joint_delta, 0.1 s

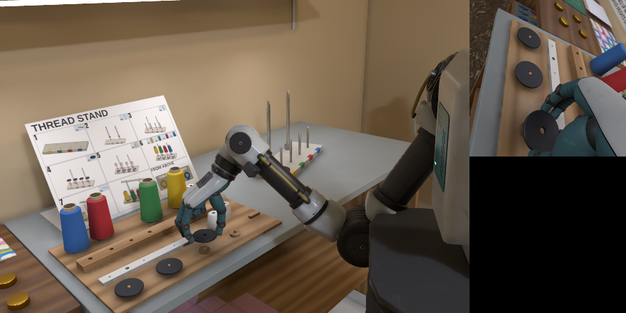R joints 25 -4 110 17 -101 -27, 511 -152 49, 0 0 -100, 82 57 0, 48, tips 15 14 124, 24 78 125, 6 77 125, -10 41 57, -22 41 51. Torso joints 332. Base. Camera 192 614 523, 28 -90 -34, -96 -28 -5

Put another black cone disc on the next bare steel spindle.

R518546520474495618485t501515498i499492499m500492498r500500500l500500500 B500500500
